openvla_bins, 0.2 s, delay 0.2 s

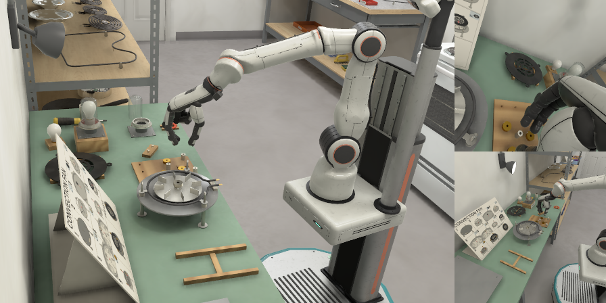R -142 -40 1651, -7 88 46, -98 -14 12, 29, tips 21 41 176, 33 91 178, 9 92 178, -14 57 94, -30 55 84. Base. Camera 919, 8 -87 -48

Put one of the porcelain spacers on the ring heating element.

127 124 148 128 108 118 55 128 128 128 128 128 128 128 128 128 128 128 128 128 128 128 128 128 128
